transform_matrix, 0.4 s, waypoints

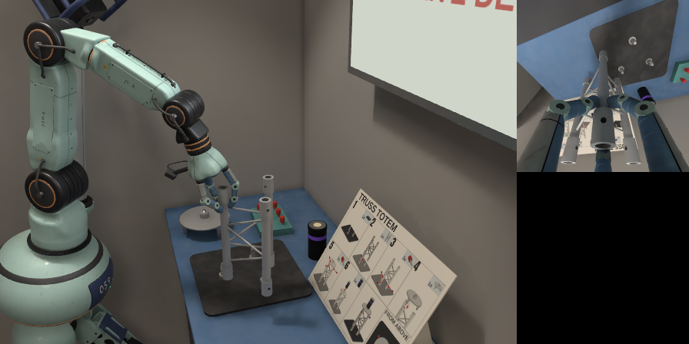R 421 -54 303, 28 3 -96, 39 91 15, 14, tips 0 -14 145, 12 9 145, -14 9 146. Base. Camera 678 -1106 858, -14 90 -40, 99 14 -4
matrix: -0.876 0.390 0.285 0.421 0.416 0.909 0.033 -0.054 -0.246 0.148 -0.958 0.303; gripper: 0.014; thumb: 0.000 -0.014 0.145; index: 0.012 0.009 0.145; middle: -0.014 0.009 0.146
base: 0.000 0.000 0.000

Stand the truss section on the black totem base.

matrix: -0.959 0.098 0.268 0.381 0.137 0.982 0.131 0.052 -0.250 0.162 -0.955 0.303; gripper: 0.025; thumb: 0.001 0.014 0.127; index: -0.019 -0.014 0.117; middle: 0.021 -0.012 0.115
